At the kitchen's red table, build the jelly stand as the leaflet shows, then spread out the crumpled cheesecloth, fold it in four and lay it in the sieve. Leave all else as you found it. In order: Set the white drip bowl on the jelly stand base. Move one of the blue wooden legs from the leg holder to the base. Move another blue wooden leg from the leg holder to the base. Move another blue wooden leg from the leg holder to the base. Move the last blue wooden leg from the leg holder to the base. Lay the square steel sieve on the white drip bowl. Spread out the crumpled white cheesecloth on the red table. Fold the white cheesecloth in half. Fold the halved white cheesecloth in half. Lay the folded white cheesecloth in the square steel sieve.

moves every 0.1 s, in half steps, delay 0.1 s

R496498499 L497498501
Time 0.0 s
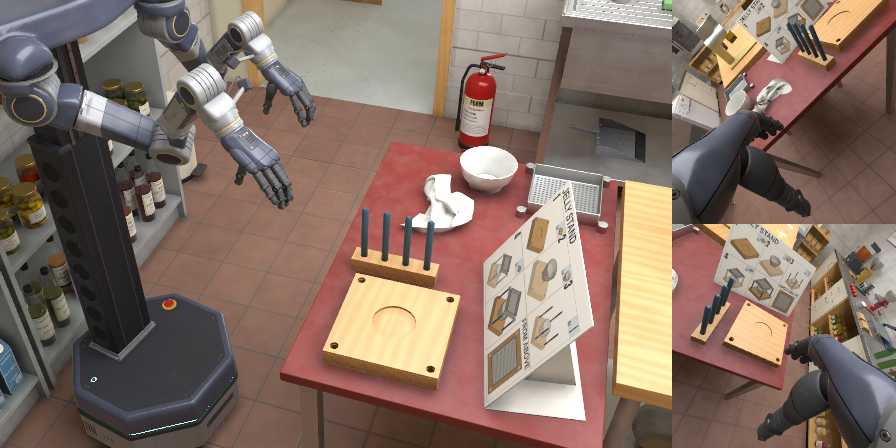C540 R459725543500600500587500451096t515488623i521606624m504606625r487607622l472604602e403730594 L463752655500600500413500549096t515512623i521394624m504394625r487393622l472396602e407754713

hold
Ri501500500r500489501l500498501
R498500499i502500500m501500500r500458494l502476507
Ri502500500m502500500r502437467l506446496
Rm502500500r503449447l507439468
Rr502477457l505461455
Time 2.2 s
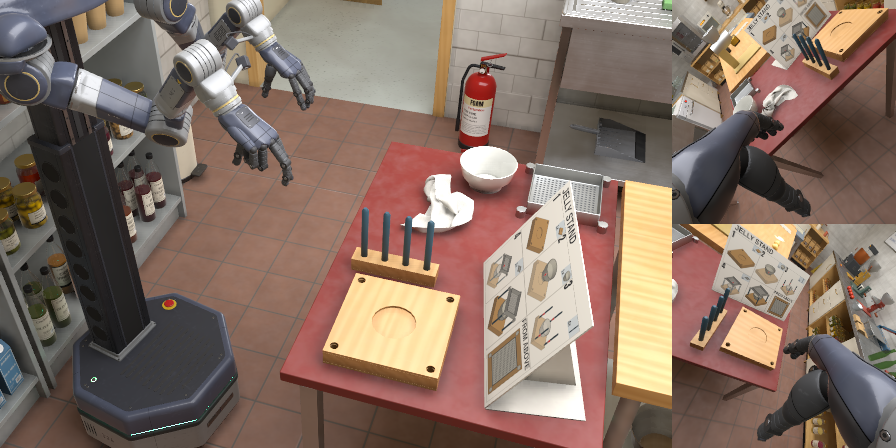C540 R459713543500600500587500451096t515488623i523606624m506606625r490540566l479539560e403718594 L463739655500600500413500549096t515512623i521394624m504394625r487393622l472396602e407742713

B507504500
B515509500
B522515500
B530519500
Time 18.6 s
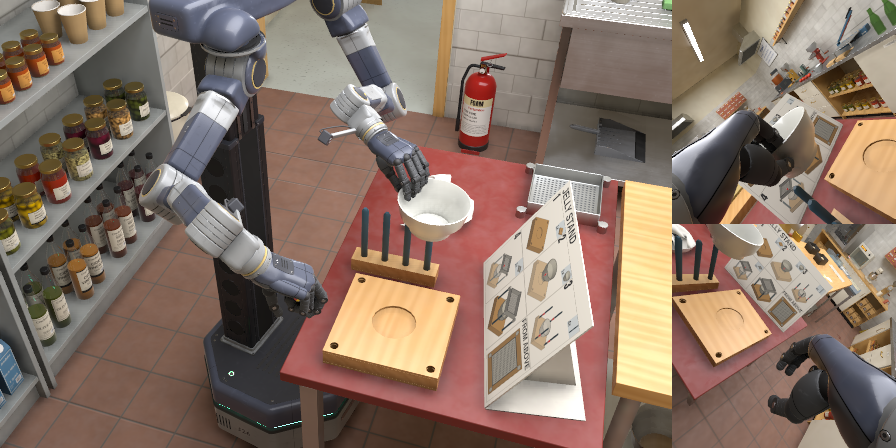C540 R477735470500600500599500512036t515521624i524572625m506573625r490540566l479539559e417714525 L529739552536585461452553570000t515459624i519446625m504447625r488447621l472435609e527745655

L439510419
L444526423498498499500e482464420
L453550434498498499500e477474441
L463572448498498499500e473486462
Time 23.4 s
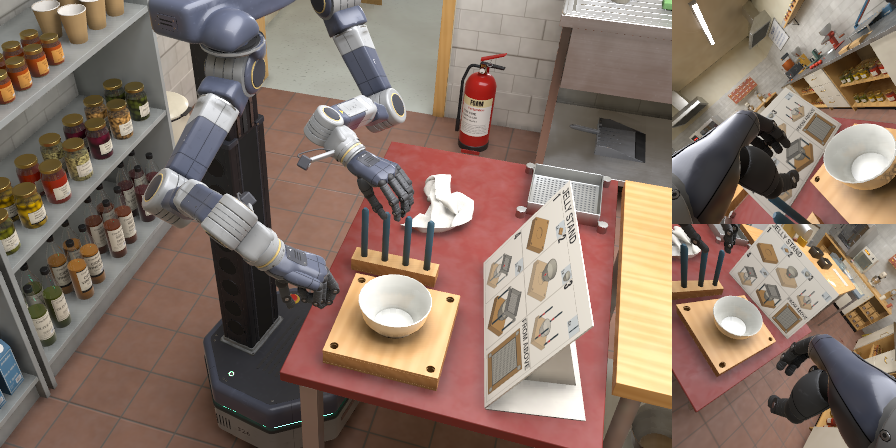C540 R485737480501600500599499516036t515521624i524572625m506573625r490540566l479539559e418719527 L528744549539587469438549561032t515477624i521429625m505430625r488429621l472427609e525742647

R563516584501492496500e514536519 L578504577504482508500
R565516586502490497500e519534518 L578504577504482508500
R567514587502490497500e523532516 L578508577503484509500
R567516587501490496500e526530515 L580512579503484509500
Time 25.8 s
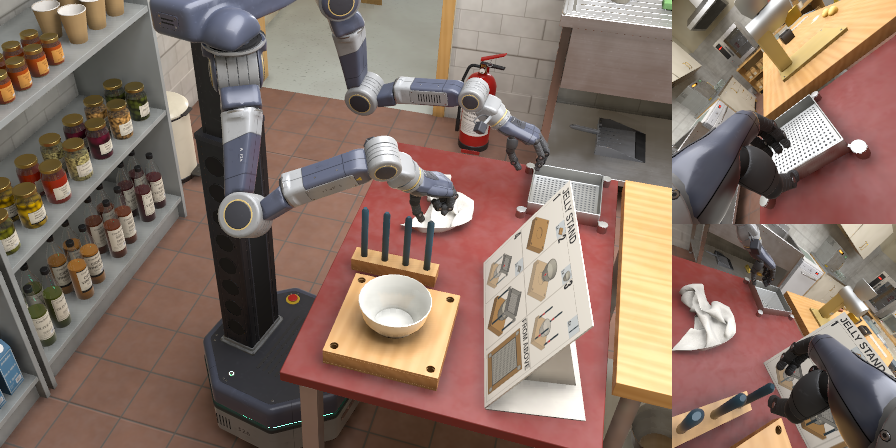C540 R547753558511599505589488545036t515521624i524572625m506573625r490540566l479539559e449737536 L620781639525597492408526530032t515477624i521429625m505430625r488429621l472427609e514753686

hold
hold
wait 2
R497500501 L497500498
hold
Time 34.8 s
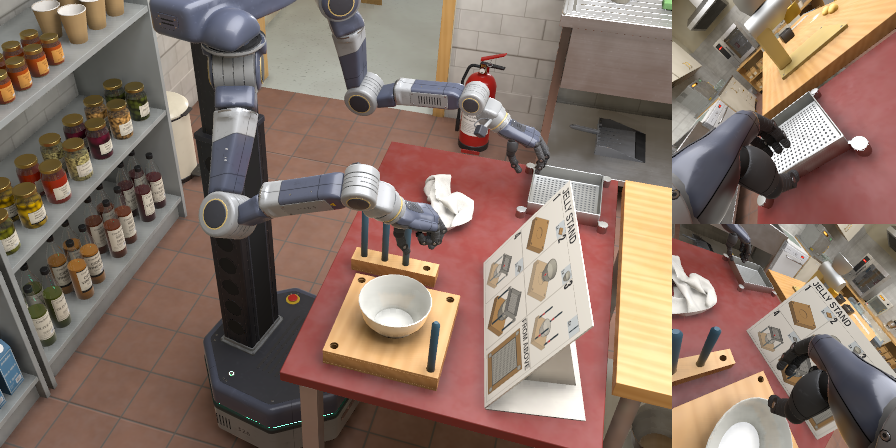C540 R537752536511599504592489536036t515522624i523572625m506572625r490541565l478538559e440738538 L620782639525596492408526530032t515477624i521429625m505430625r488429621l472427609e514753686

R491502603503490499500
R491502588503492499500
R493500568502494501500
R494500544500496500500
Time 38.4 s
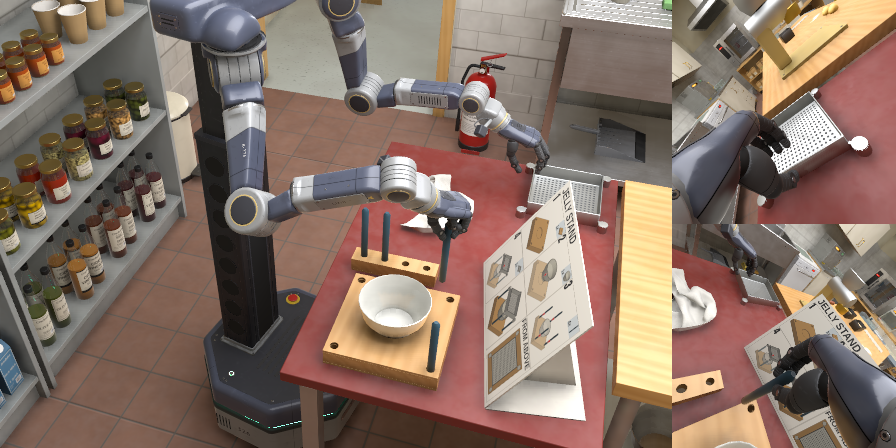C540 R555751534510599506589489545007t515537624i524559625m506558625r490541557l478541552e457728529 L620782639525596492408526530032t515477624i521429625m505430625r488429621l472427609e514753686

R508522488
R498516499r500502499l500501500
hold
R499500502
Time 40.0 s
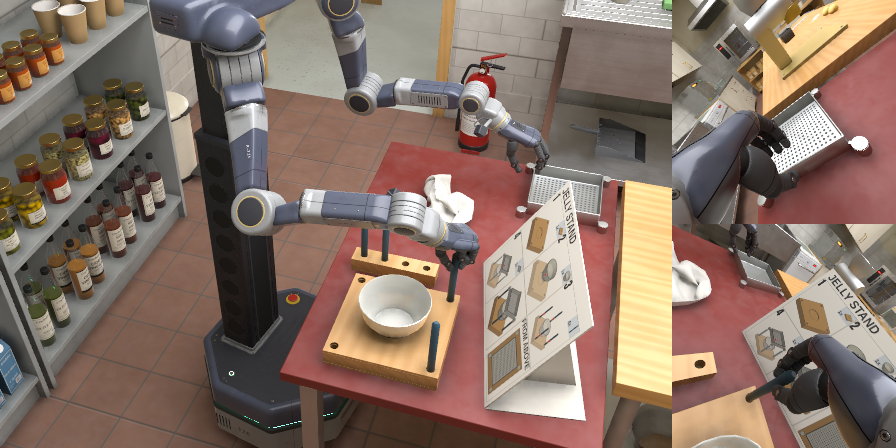C540 R557766531510599504589489545007t515536624i524559625m506557625r490543556l478542551e457733534 L620782639525596492408526530032t515477624i521429625m505430625r488429621l472427609e514753686

R499500502t501511496i498494498m500494497
R499498502t500504499i499498499m500498499
R497496501t500499500i500501500m500501500
R497492501t500498500i501502500m500502500
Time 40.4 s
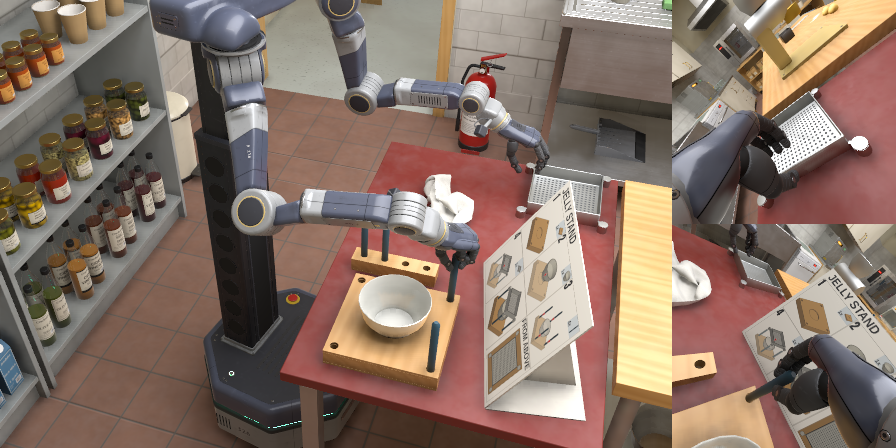C540 R557766531510599504589489545009t515535624i524560625m506558625r490543556l478542551e457733534 L620782639525597492408526530032t515477624i521429625m505430625r488429621l472427609e514753686

R497478501t500497500i500503500m500503500
R498462503t500496500i500504500m500504500e503482485
R493442507t500488500i500512500m500513500r500498504l501498503e502478479
R485432514i500509500m500511500r500499503l500499503e498482482
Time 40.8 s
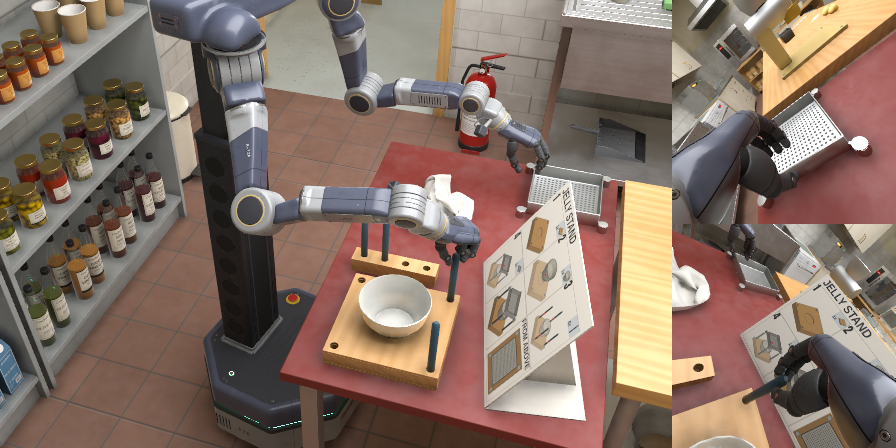C540 R557758532510599504589489545021t515529624i524566625m506564625r490543556l478542552e457730531 L620782639525596492408526530032t515477624i521429625m505430625r488429621l472427609e514753686

R461452539r500498507l500499504e477504499
R438478562r500499504l500499502
R426496573r500500504l501498504
R424502576503500499500r500500502
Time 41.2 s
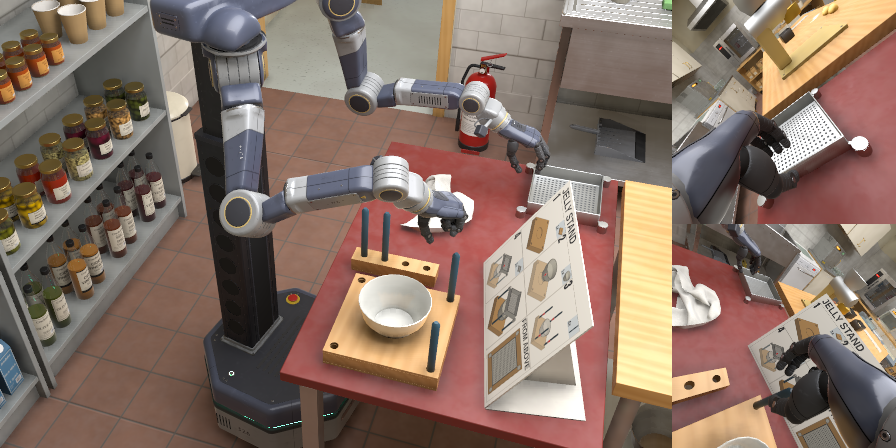C540 R545752543511599504589489545035t515522624i524572625m506572625r490541563l478540556e448735534 L620782639525596492408526530032t515477624i521429625m505430625r488429621l472427609e514753686

R424504576r500500502l501499503e446544550
R426506573r500500502e448540554
R433506566r500500502e457536560
R443504558r500499501e467532560
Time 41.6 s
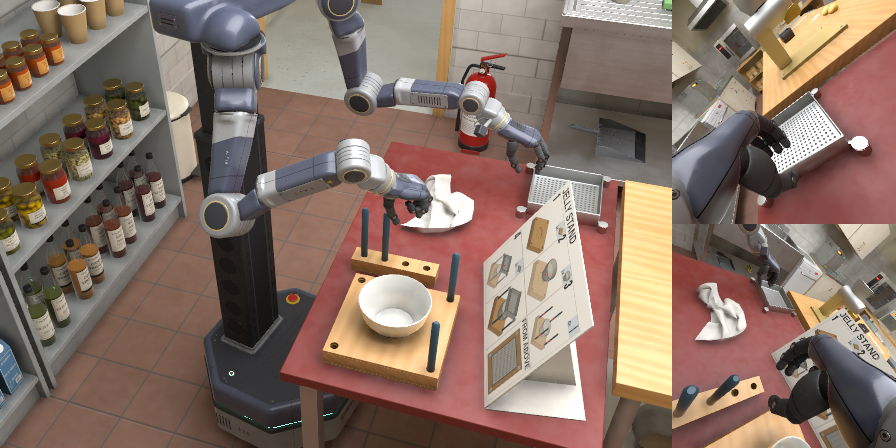C540 R530753558511599505589488544036t515521624i524572625m506572625r490541565l479539559e436744547 L620782639525597492408526530032t515477624i521429625m505430625r488429621l472427609e514753686

R457502546502500501500e476524549
R470502530
R484500516
Rl500501501
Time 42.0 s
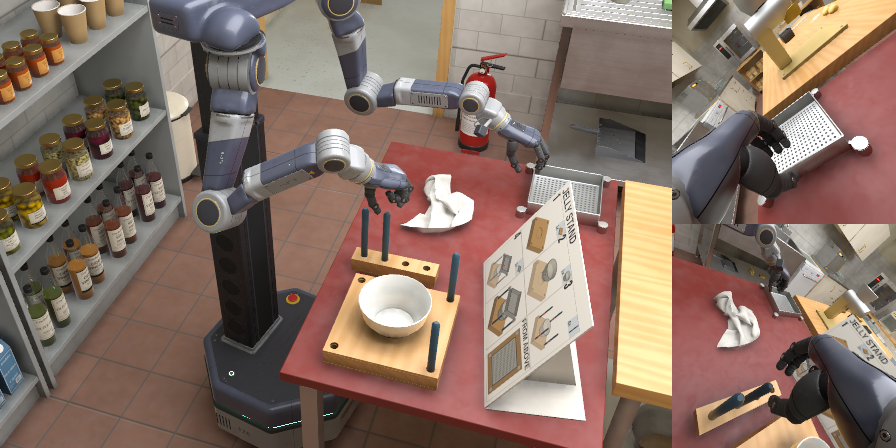C540 R523753565511599505589488544036t515521624i524572625m506572625r490540566l479538559e433748556 L620782639525596492408526530032t515477624i521429625m505430625r488429621l472427609e514753686

hold
hold
hold
R497500501
R496502499
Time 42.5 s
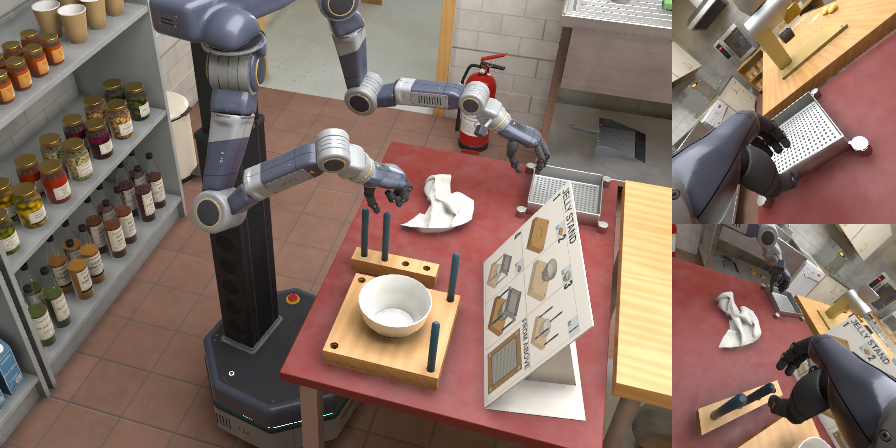C540 R523753565511599506589488544036t515521624i524572625m506572625r490540566l479539560e433748556 L620782639525596492408526530032t515477624i521429625m505430625r488429621l472427609e514753686

hold
hold
hold
R499514502t500505500i500496500m500495500
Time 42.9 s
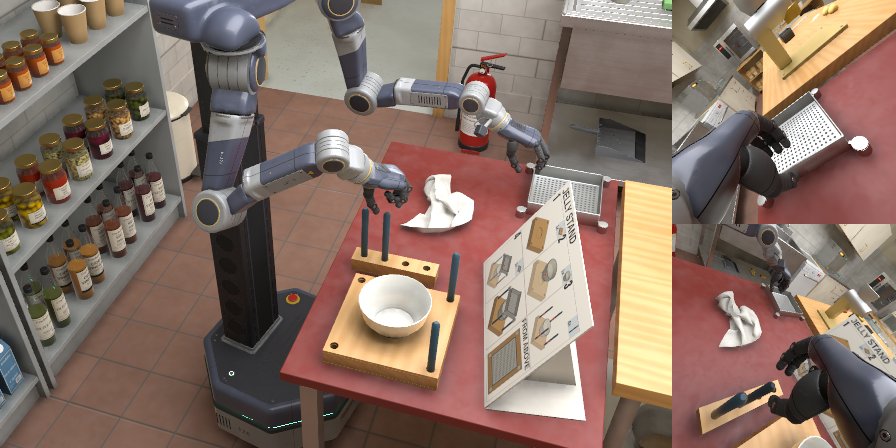C540 R523753565511599506589488544036t515521624i524572625m506572625r490540566l479539560e432748556 L620782639525596492408526530032t515477624i521429625m505430625r488429621l472427609e514753686

R497528501
R496542499i500496500m500495500
R497548501t500504500i500496500m500495500
R499542502i500496500m500495500
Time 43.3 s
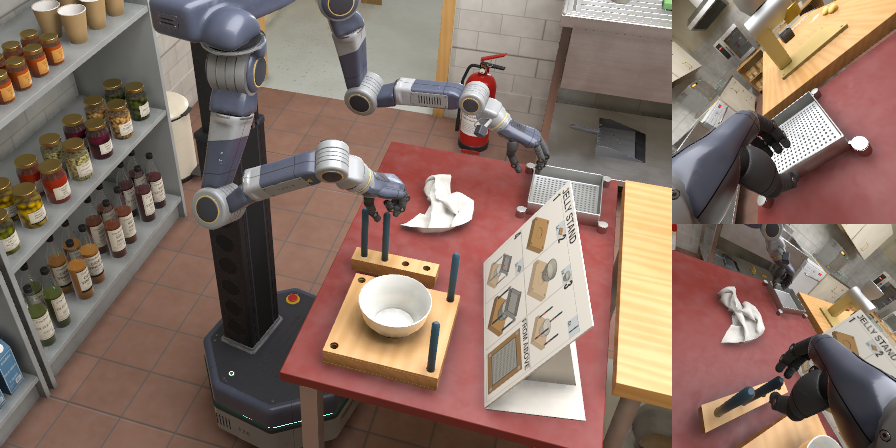C540 R523762565511599506589488544025t515527624i524567625m506566625r490540566l479539560e431752565 L620782639525596492408526530032t515477624i521429625m505430625r488429621l472427609e514753686

R497532501t500504500i500496500m500495500
R497516501t500504500i500496500m500495500
R497504501t500504500i500496500m500495500
Rt500504500i500496500m500495500
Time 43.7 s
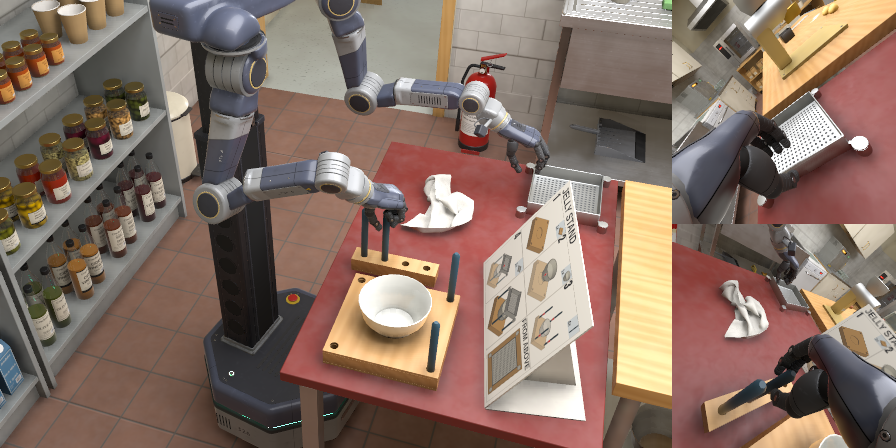C540 R523766565511599506589488544016t515531624i524563625m506560625r490540566l479539560e431753570 L620782639525597492408526530032t515477624i521429625m505430625r488429621l472427609e514753686

Rt500504500i500496500m500495500
Rt500504500i500496500m500495500
Rt500501500i499500500m500499500
Rt500507498i499497499m500498498r500500499l500500499
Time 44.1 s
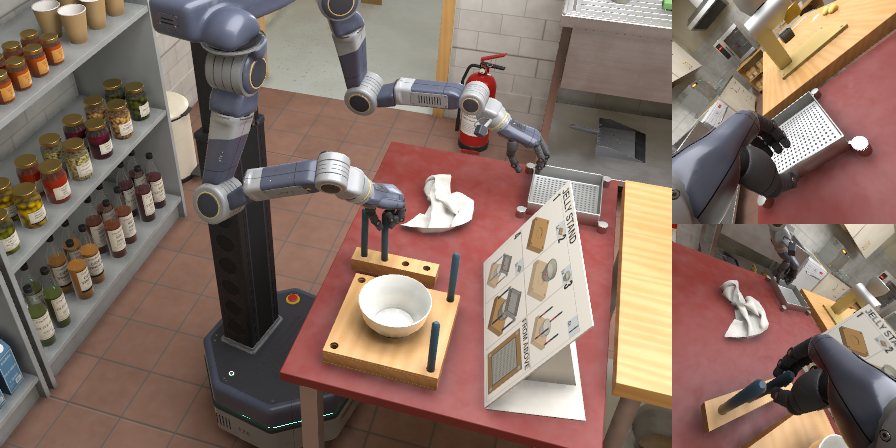C540 R523766565511599506589488544010t515533625i524559626m506556626r490540566l479539560e431753570 L620782639525596492408526530032t515477624i521429625m505430625r488429621l472427609e514753686

R497498501t501514496i498495498m500495497r500500497l500500497
R497484501t501517494i498492497m500493496l501500497
R497466501r500500497
R497444501t501516494i499490497m499492496r500500497l501501498
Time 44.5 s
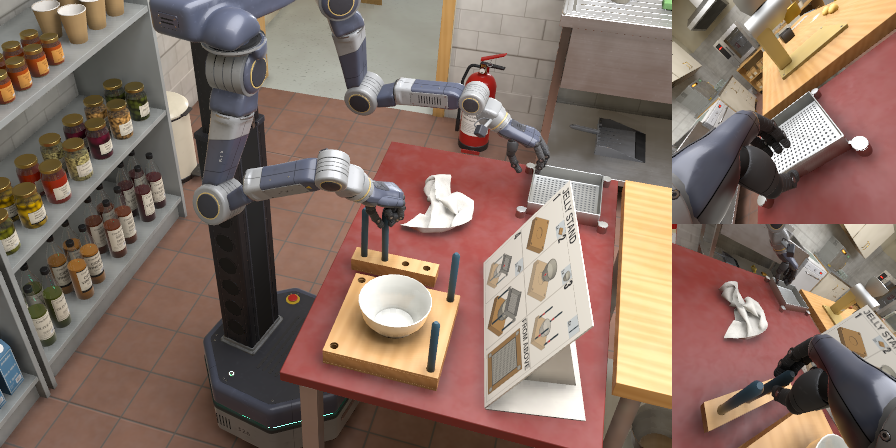C540 R523763565511599505589488544007t516536624i523560625m507555625r490540563l479539557e431752567 L620782639525596492408526530032t515477624i521429625m505430625r488429621l472427609e514753686

R497426501l501500498
R497412498r500500497l500500498e520464407
R494404491i497489496m500494498r500500497l500500498e523454402
R484416467e512456421
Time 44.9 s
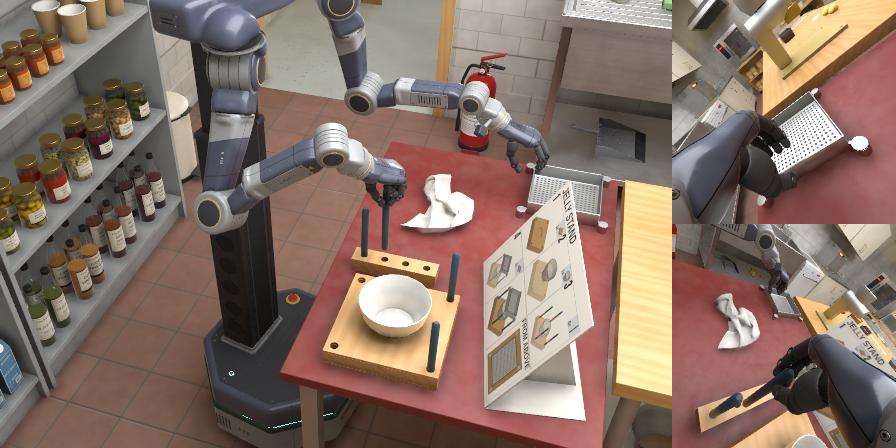C540 R522744564511599505589488544005t516536624i525560626m506552624r490540559l479540554e435744548 L620782639525596492408526530032t515477624i521429625m505430625r488429621l472427609e514753686

R472438442m500496499r500501498l500501498e496462446
R462466421e477476470
R457488410e469486489
R457498407i498488496r500501499l500501498e468488493 L497498501
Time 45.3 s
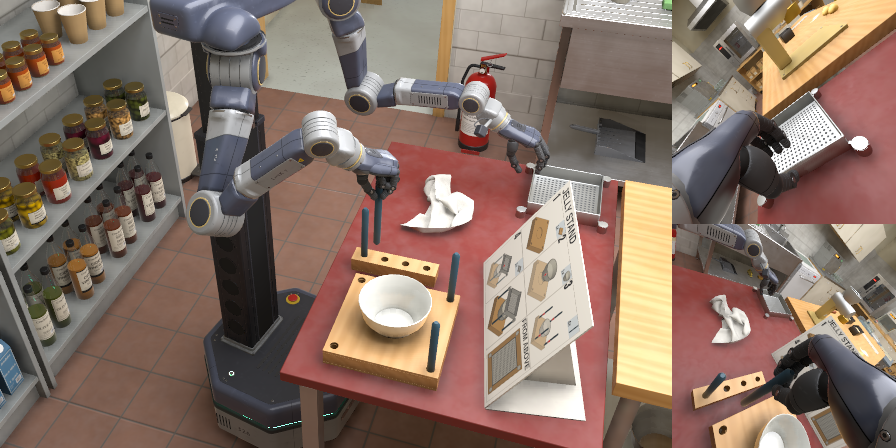C540 R515735548511599506589488544005t516536624i524560626m506552624r490541558l479541553e431739540 L620782639525597492408526530032t515477624i521429625m505430625r488429621l472427609e514753686

R457500407e472484491
R457500407e476482486
R457498407r499501499e478478483
R458498409e482476480
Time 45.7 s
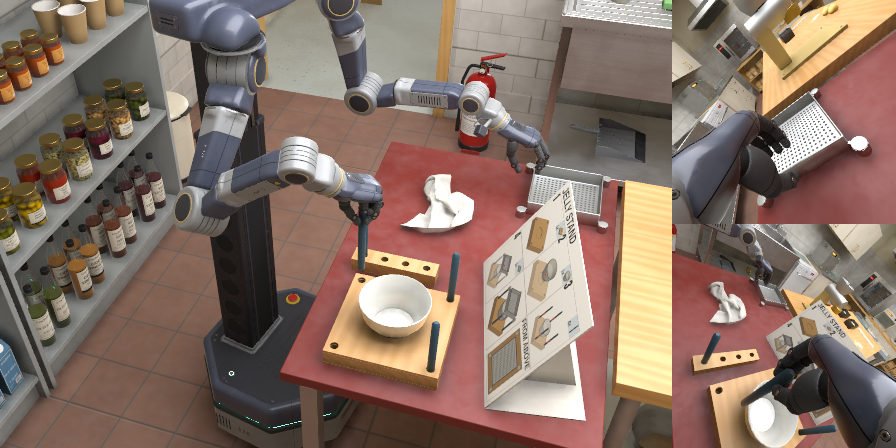C540 R507735530511599506589487544005t516536624i524560626m506552624r490542557l478542551e427736539 L620782639525596492408526530032t515477624i521429625m505430625r488429621l472427609e514753686

R457500410e484474477
R457500410e488472475
R459502411e491470474
R464524425e493482486
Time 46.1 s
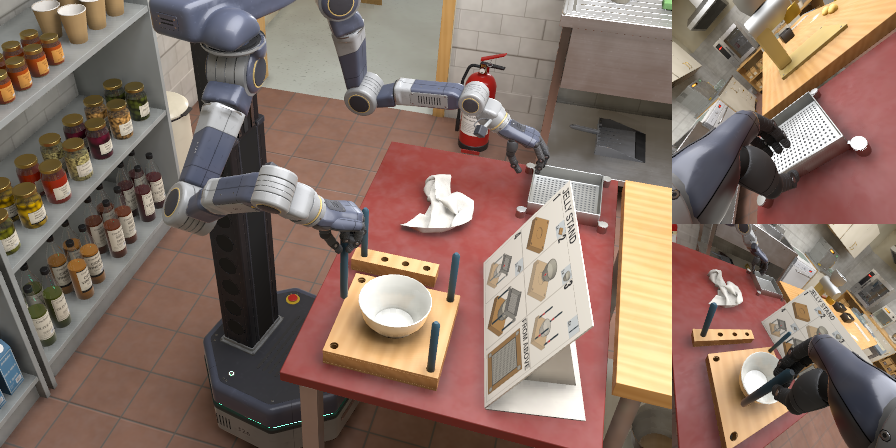C540 R498736509511599506589487544005t516536624i524560626m506552624r490542556l478542551e423731534 L620782639525597492408526530032t515477624i521429625m505430625r488429621l472427609e514753686

R472552442e497498501
R484568470t500515495m500498499r500501499e500514514
R495570494e500522522
R499556502
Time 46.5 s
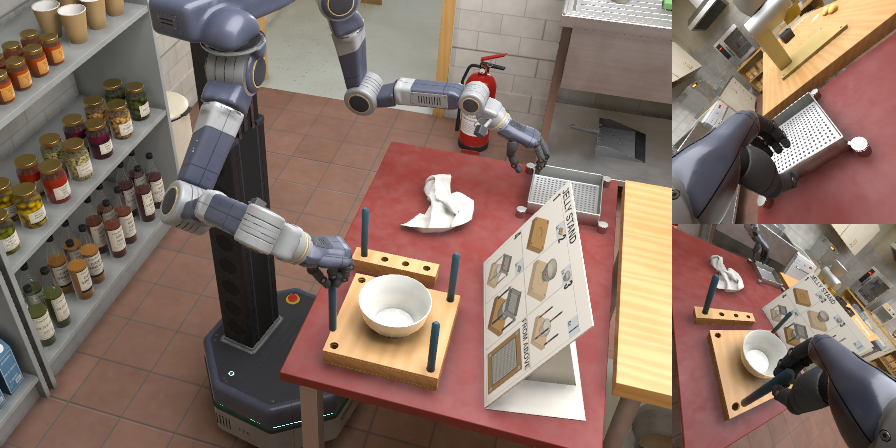C540 R493748498511599506589487544005t516536624i524560626m506552624r490543556l478542551e422729534 L620782639525596492408526530032t515477624i521429625m505430625r488429621l472427609e514753686

R501536503
R499516504
R498504503
hold
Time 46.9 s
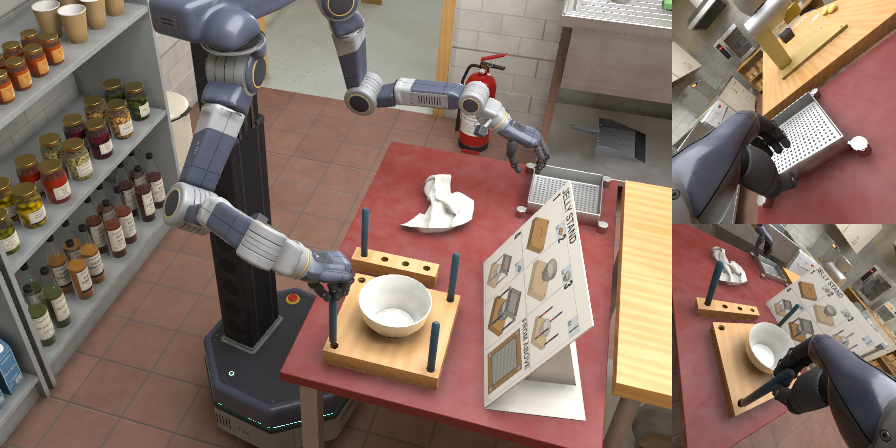C540 R493755498511599506589488544005t515536624i524560626m506553625r490543556l478542551e422733537 L620782639525596492408526530032t515477624i521429625m505430625r488429621l472427609e514753686

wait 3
R501496503t500514495i498487495
hold
R501498503
hold
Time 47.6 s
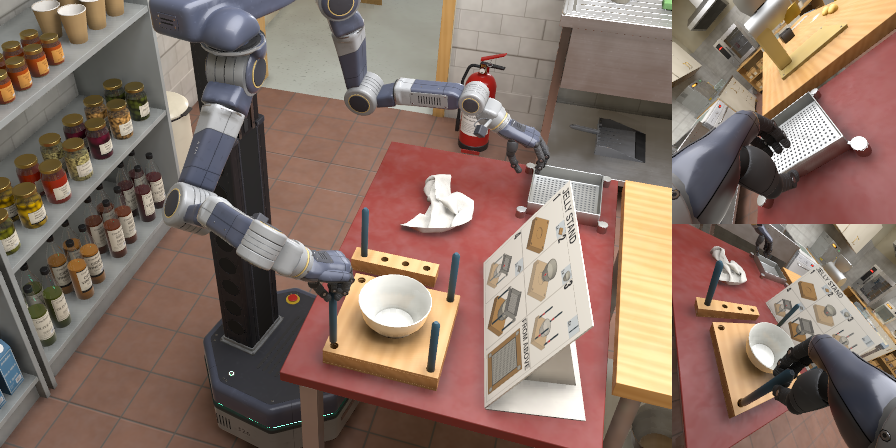C540 R493754498511599506589488544005t515536624i525559625m506553625r490543556l478542551e422733537 L620782639525596492408526530032t515477624i521429625m505430625r488429621l472427609e514753686

hold
R499508502
R500520500501500498500
R502526501
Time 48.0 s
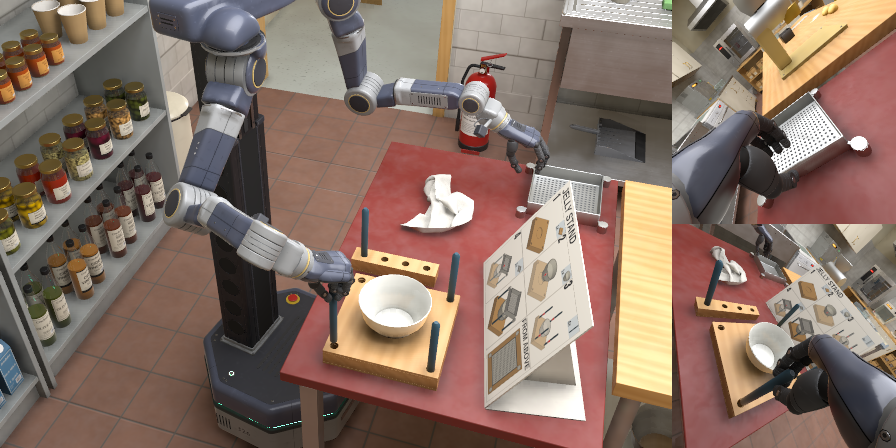C540 R493755498511599506589488544005t514537624i525559625m506553625r490543556l478542551e422733537 L620782639525596492408526530032t515477624i521429625m505430625r488429621l472427609e514753686

R501528503t503514495i496488495
R498528503
R498528503
R499526502
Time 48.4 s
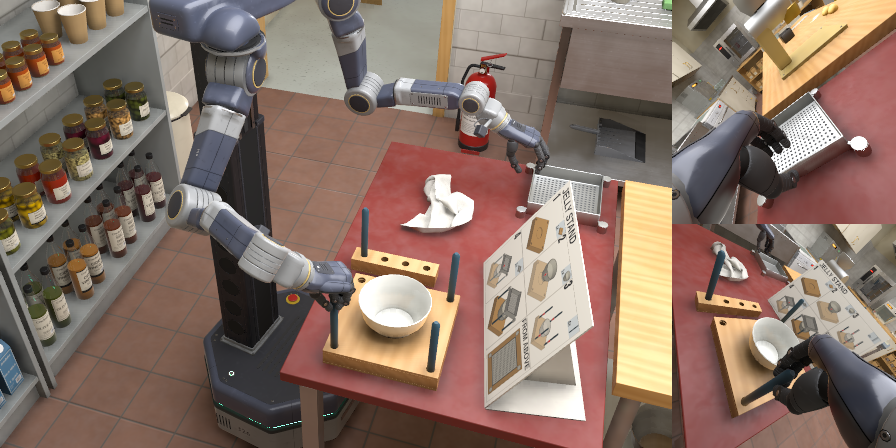C540 R494763498511599506589487544005t515536624i524560625m506553625r490543556l478542551e423736540 L620782639525596492408526530032t515477624i521429625m505430625r488429621l472427609e514753686

R499522502
R499512502
hold
hold
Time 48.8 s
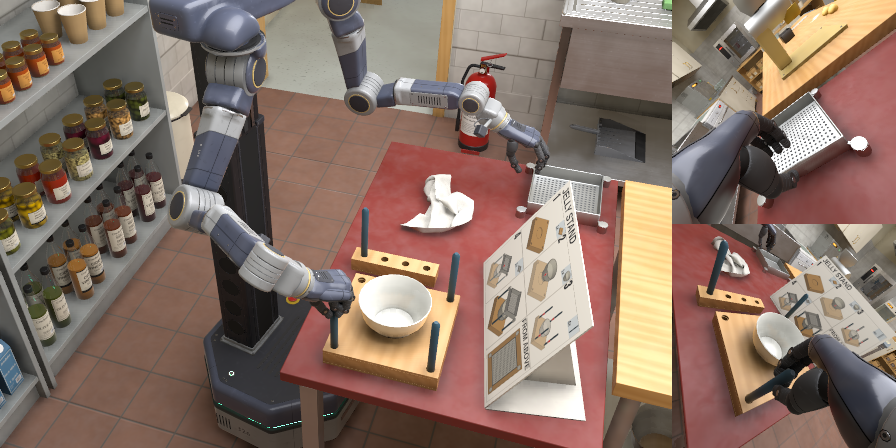C540 R494766498512599506589487544005t515536624i524560625m506552624r490543556l478542551e424736540 L620782639525596492408526530032t515477624i521429625m505430625r488429621l472427609e514753686

R499500502t501507498i499493498m500499500
R499498502t500501500i500499500m500499500
R499496502t500499500i500502500m500502500
R498492503t500497500i499503500m500503500
R498478503t500496500i499503500m500505500
R498462503t500492500i500507500m500512501r500499502l500499501
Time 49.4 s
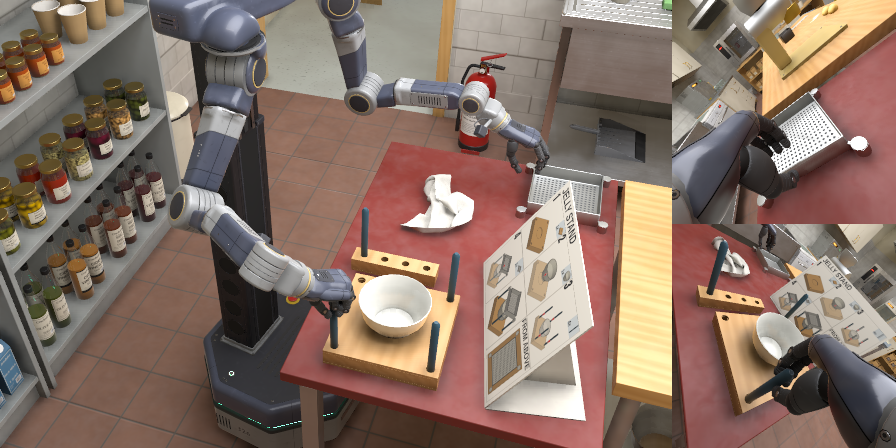C540 R494765498511599506589487544010t515534624i524563626m506555625r490543556l478542551e424736540 L620782639525596492408526530032t515477624i521429625m505430625r488429621l472427609e514753686

R500442510t500489500i500510499m500516500r500497503l501498505e494482481
R506430523500498500500t500491500i500507499m500513500r500498506l500499504
R512450557500494500500t500494500r500499504l501498504
R521478587500490500500l500499504
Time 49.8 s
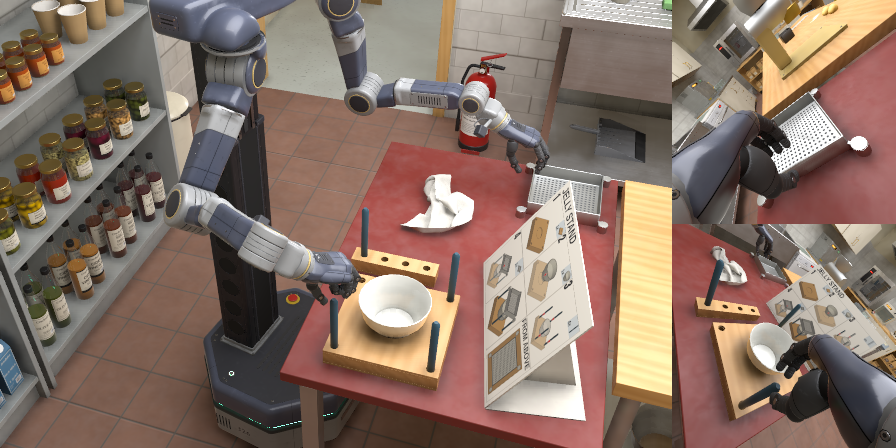C540 R494754500511599506589487545032t515524624i524572625m506569625r490540559l478540554e422734538 L620782639525596492408526530032t515477624i521429625m505430625r488429621l472427609e514753686

R524494603500490500500r500500502l501499504
R524500606500490500500m500501500r500500502e505530539
R524502606500488500500r500500502
R524502603500488500500r500500502l500500501
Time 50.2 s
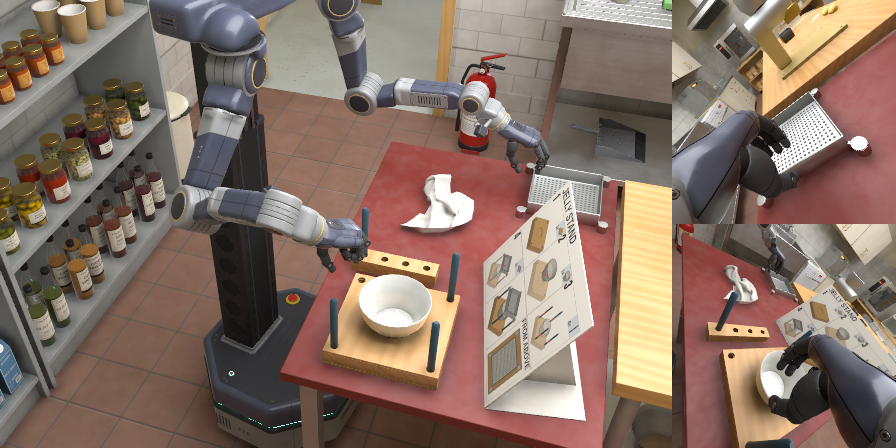C540 R500752524511599506585488552036t515521624i524572625m506572625r490540563l479539559e424742548 L620782639525597492408526530032t515477624i521429625m505430625r488429621l472427609e514753686

R524502603502488501500r500500502
R524500603503488499500r500500502
R524500603501490498500e514522536
R524502603500490500500
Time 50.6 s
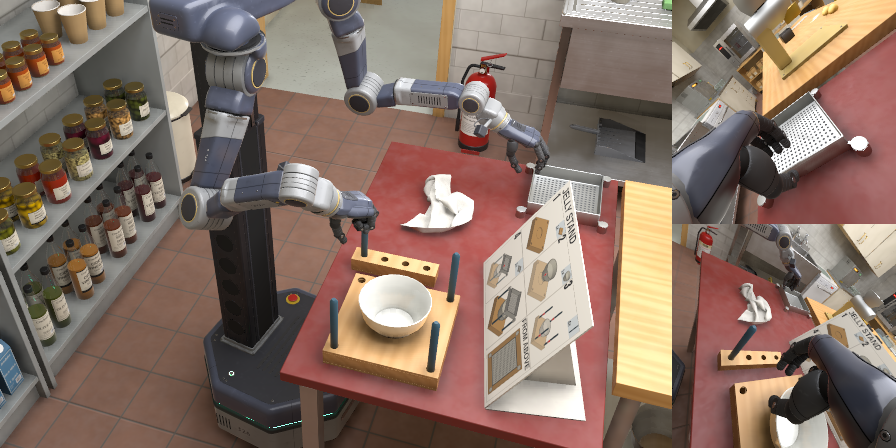C540 R506752546510599508580487559036t515521624i524572625m506572625r490540565l478539560e427748557 L620782639525597492408526530032t515477624i521429625m505430625r488429621l472427609e514753686

R521502594500490500500
R518500580500490500500
R513500559
R508500542501496498500
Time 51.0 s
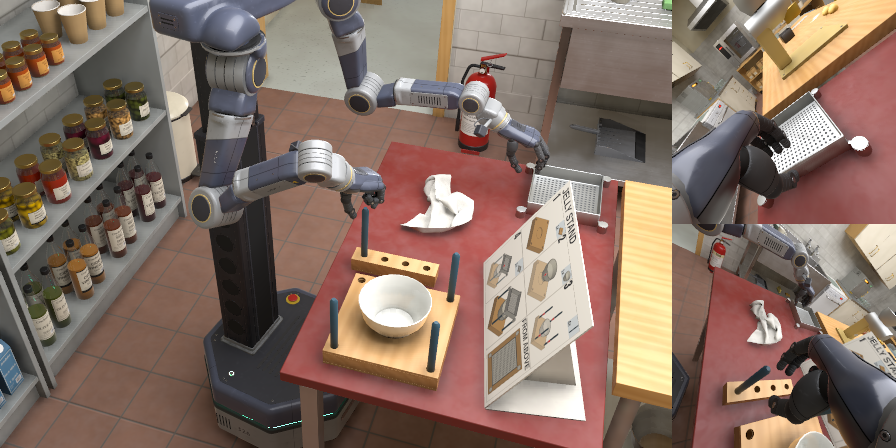C540 R510753564509599508576488564036t515521624i524572625m506572625r490540566l478539560e430750561 L620782639525596492408526530032t515477624i521429625m505430625r488429621l472427609e514753686

R503500521
hold
hold
hold
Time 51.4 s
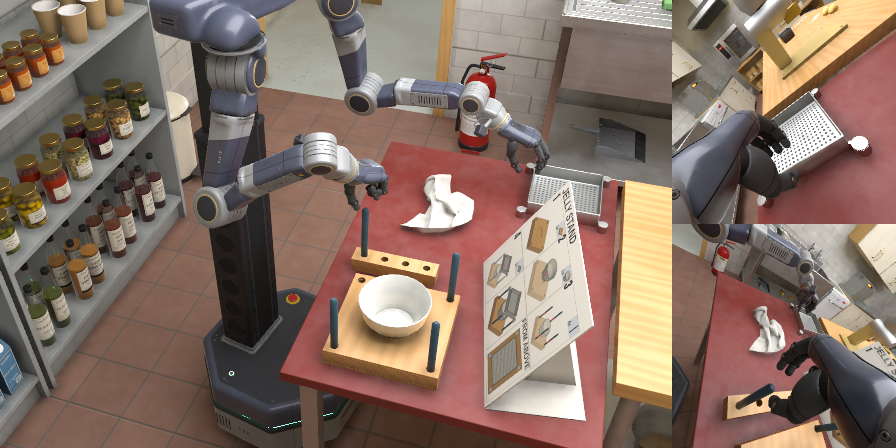C540 R511753569509599508574487566036t515521624i524572625m506572625r490540566l478539560e432751564 L620782639525596492408526530032t515477624i521429625m505430625r488429621l472427609e514753686

hold
hold
R497500498
hold
R497500501
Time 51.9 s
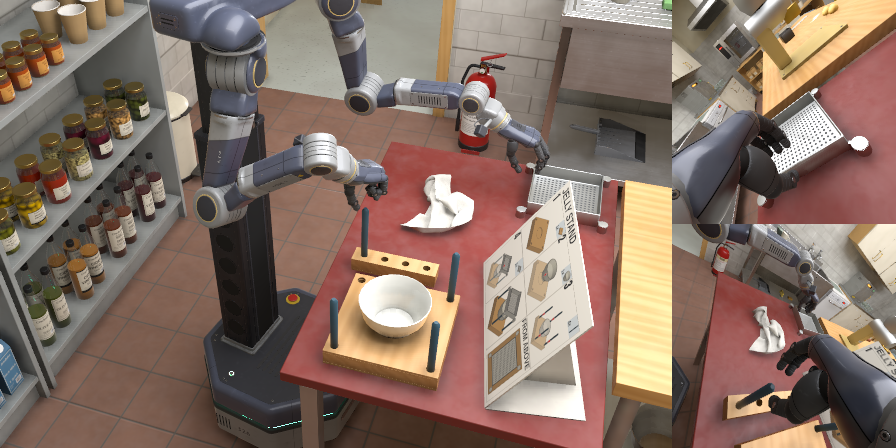C540 R511753569509599508574487566036t515521624i524572625m506572625r490540566l478539560e432751564 L620782639525596492408526530032t515477624i521429625m505430625r488429621l472427609e514753686

hold
hold
R497514501t500504500i500498500m500497500
R497530501i500497500m500496500
R498542503t500504500m500496500e501512549
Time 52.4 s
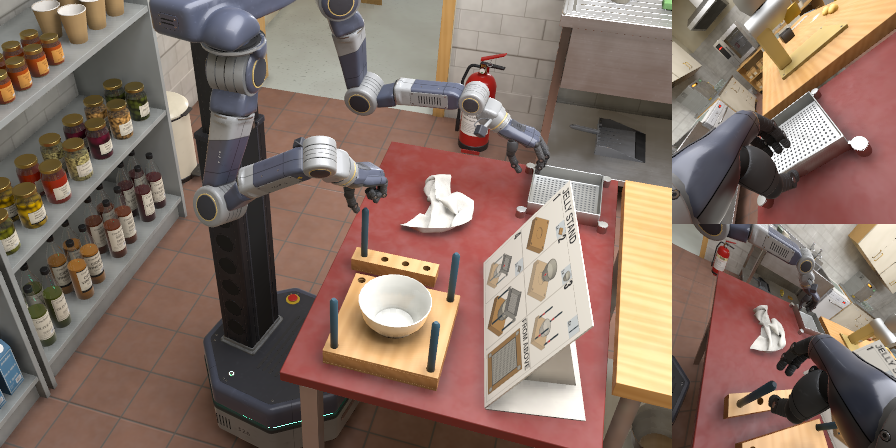C540 R511756569509599508574487566031t515524624i524570625m506570625r490540566l478539560e432753569 L620782639525597492408526530032t515477624i521429625m505430625r488429621l472427609e514753686

R498548503t500504500i500497500m500496500e505512559
R497542501i500497500m500496500e509508554
R497532501t500503500m500496500e501502530
R496516502t500503500i500497500m500496500
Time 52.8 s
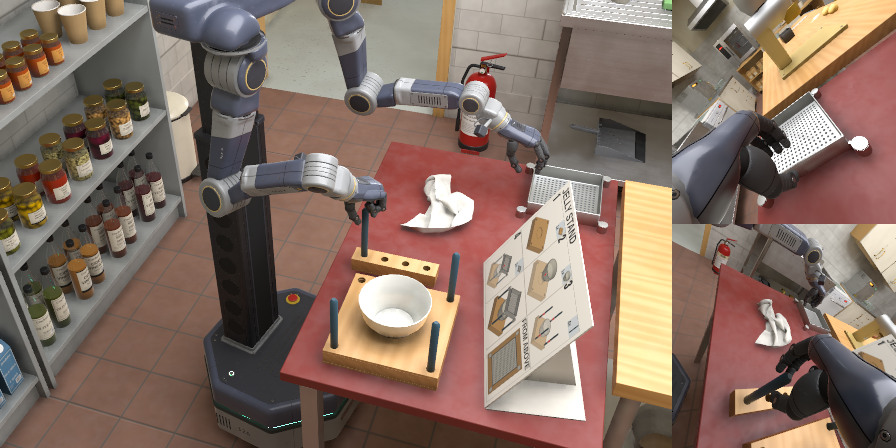C540 R511765569510599509574487566024t515528624i524567625m506566625r490540566l478539560e433754578 L620782639525596492408526530032t515477624i521429625m505430625r488429621l472427609e514753686

Rt500504500i500497500m500496500
R497500501m500496500
Rt500503500i500497500m500496500
Rt500504500i500497500m500496500
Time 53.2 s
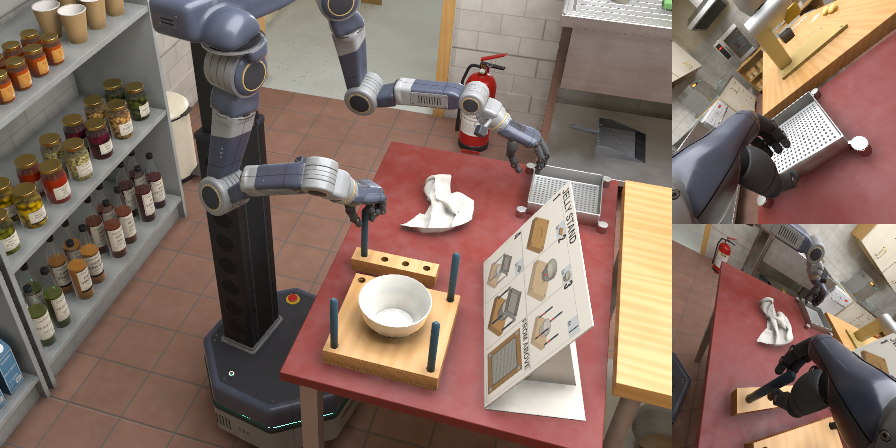C540 R511766569509599508574487566015t515532624i524564625m506560625r490540566l478539560e432755580 L620782639525596492408526530032t515477624i521429625m505430625r488429621l472427609e514753686

Rm500496500
Rt500504500i500497500m500496500
R496496502t500499500i500497500m500496500
R496482502t500501500i500501500m501500500e494496474
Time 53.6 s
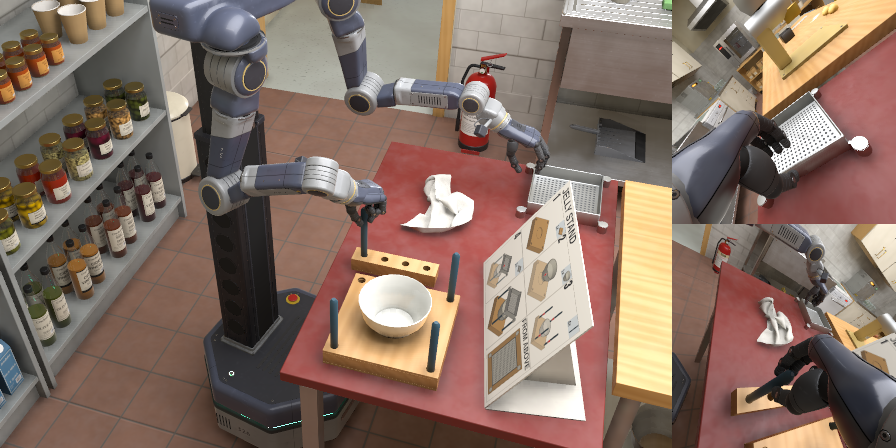C540 R511766569509599508574487566010t515534625i524561625m506556625r490540566l478539560e432755580 L620782639525596492408526530032t515477624i521429625m505430625r488429621l472427609e514753686

R497464501t501508498i499499500m500498499r500500499l501500499e492492448
R498440496t501515495i499496498m500496497r500500497l501500497e494484421
R497426486500500500500t501517494i499493498m499493496
R494442452i499491497r500500497l501500497
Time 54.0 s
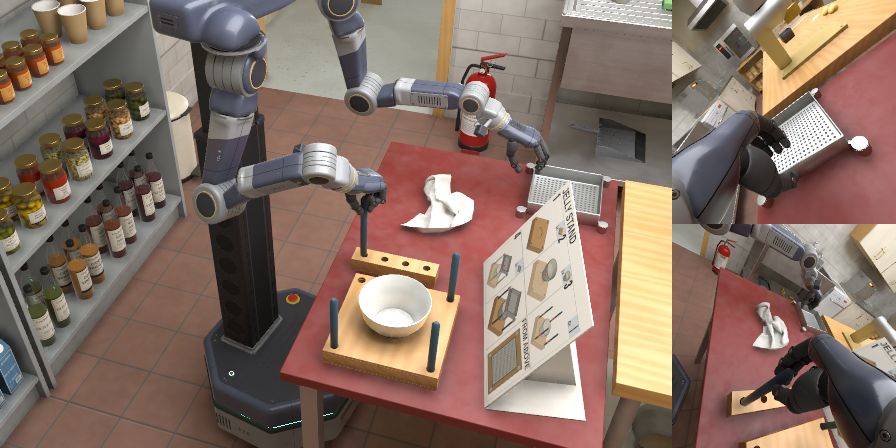C540 R511754568509599508574488566006t515538623i524562625m506555624r490540563l479539557e431751563 L620782639525596492408526530032t515477624i521429625m505430625r488429621l472427609e514753686

R490470418i498490497m500494498r500500497l501501497
R490490408i498489496m500497499
R490504418r500500497l500500498
R492518448r500501497l500500498
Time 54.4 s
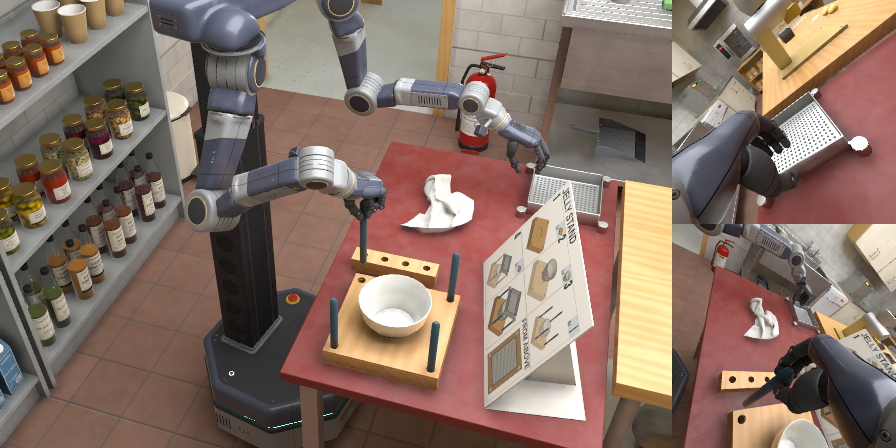C540 R509751550509599508574488566004t515538623i524562625m506552623r490540560l479540554e429745551 L620782639525596492408526530032t515477624i521429625m505430625r488429621l472427609e514753686

R496526478
R499518494
R497506501m500498500r500501498l500501499
hold
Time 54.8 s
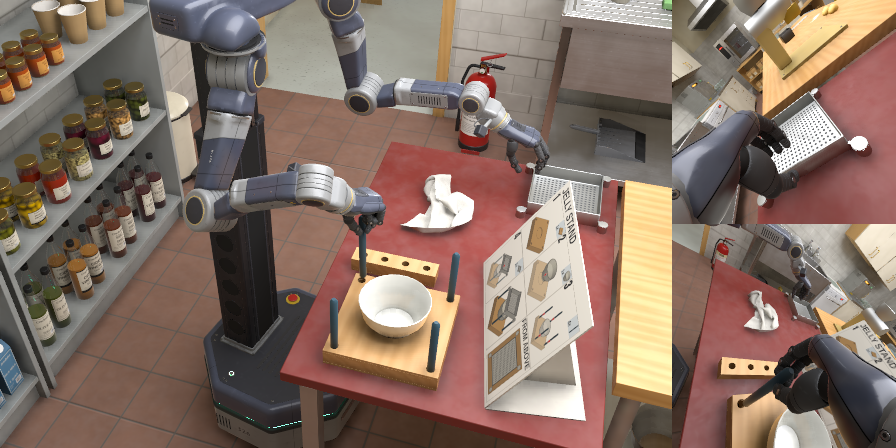C540 R509754546509599509574487566004t515538623i524562625m506552623r490541558l479540553e429746552 L620782639525596492408526530032t515477624i521429625m505430625r488429621l472427609e514753686

hold
R499506497505500503500t502514495i498489496r499501499l500501499
R502514494509500504500
R502522497508500503500
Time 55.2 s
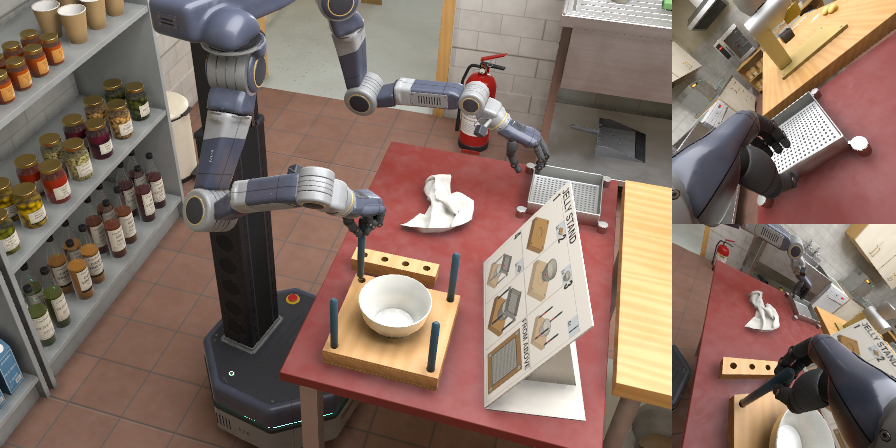C540 R509756546507599512575487565004t515538623i524562625m506552624r490542556l478541551e429745551 L620782639525596492408526530032t515477624i521429625m505430625r488429621l472427609e514753686

R500528500e496502509
R498532503
R496530502
R499528502
